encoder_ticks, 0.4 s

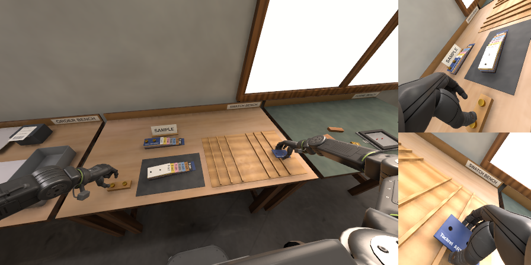R joints 60 72 -97 59 143 -27 -44, 495 -547 14, 0 19 -98, 100 -2 -1, 52, tips 13 6 104, 18 71 105, 4 70 105, -11 71 102, -23 67 92. L joints 94 80 -122 118 63 -29 20, 441 298 95, 0 0 -100, -86 50 0, 17, tips 13 -19 104, 13 -60 105, 5 -37 63, -8 -34 56, -18 -33 51. Torso joints 796. Base. Camera 133 -14 624, 70 -12 -70, -17 -98 0
2730,2872,948,2721,3673,1742,1548,52,13,6,104,18,71,105,4,70,105,-11,71,102,-23,67,92,3120,2962,656,3396,2768,1718,2277,17,13,-19,104,13,-60,105,5,-37,63,-8,-34,56,-18,-33,51,796,0,0,2048

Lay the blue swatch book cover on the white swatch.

2785,2904,921,2774,3604,1738,1623,37,13,10,104,18,69,105,3,69,105,-11,72,102,-23,68,92,3120,2963,656,3397,2768,1718,2277,17,13,-19,104,13,-60,105,5,-37,62,-8,-34,56,-18,-33,51,796,0,0,2048
